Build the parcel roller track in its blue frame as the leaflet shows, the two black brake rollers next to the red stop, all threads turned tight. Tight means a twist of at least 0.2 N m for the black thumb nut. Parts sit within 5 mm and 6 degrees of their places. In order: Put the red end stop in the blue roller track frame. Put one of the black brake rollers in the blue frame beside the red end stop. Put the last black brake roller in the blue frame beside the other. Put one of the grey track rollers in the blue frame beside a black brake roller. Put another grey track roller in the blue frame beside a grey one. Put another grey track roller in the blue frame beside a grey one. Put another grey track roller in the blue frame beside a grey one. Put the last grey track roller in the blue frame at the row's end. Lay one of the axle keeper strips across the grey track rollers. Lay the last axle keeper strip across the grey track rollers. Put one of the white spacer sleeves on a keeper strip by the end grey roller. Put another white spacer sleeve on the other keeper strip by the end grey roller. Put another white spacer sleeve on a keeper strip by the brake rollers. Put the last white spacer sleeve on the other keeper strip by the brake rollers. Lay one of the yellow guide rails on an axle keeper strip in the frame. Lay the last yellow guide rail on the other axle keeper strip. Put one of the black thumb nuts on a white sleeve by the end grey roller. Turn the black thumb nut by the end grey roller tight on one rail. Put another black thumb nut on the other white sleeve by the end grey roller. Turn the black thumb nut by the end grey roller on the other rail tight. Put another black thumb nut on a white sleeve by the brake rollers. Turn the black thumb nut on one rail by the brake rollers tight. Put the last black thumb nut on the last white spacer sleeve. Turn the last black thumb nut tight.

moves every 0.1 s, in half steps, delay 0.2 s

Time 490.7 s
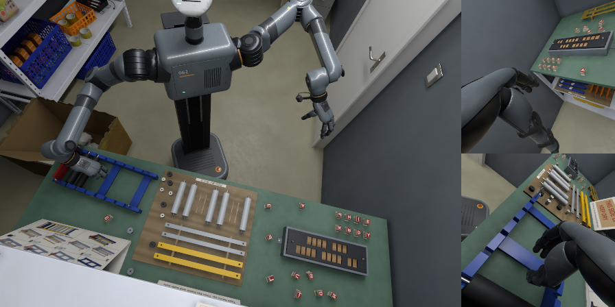C565 R371773346490599501594510467034t517522623i526573625m506572625r487540566e375715435 L614715383500600500433500574096t517513622i529394623m506393625r482393621e589649489

R607500474499498496500
R607500474
R606498472499498496500
R606498472
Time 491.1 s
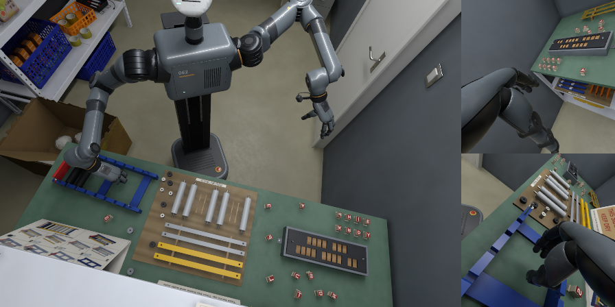C565 R394773340491600501595509469034t517522623i526573625m506572625r487540566e378719433 L614714383500600500433500574096t517513622i529394623m506393625r482393621e589649489

R606500472
R606500472500498498500
R605498473
R607498474499498496500
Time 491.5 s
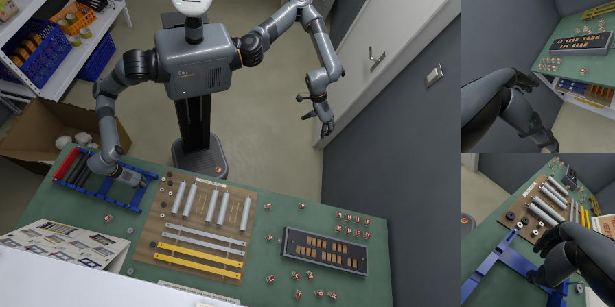C565 R417773334492600501595508469034t517522623i526573625m506572625r487540566e380724426 L614714383500600500433500574096t517513622i529394623m506393625r482393621e589649489

R607498474497498497500
R605500475497498497500
R606498472
R606498472500498498500e548528443
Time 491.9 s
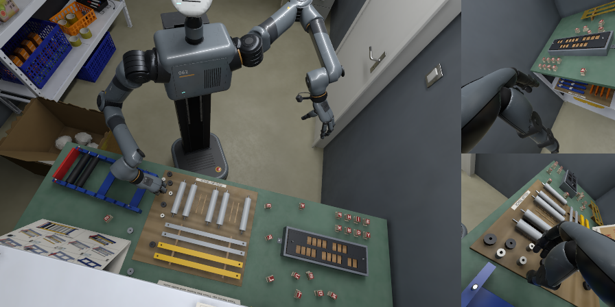C565 R440773328494600500595506471034t517522623i526573625m506572625r487540566e385729416 L614714383500600500433500574096t517513622i529394623m506393625r482393621e589649489

R606500472500498498500e554528444
R605500475499498496500e557524445
R605498475
R605498475500498498500
